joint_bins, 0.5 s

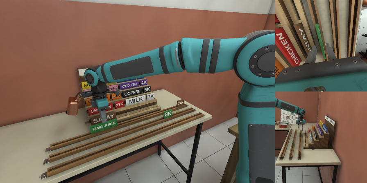R joints -54 8 98 0 73 -53, 457 543 70, 0 0 -100, -95 -30 0, 32. Base. Camera -137 458 463, 91 -15 -40, -17 -99 -2

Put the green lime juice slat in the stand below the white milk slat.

128 132 137 128 118 130 74 128 128 128
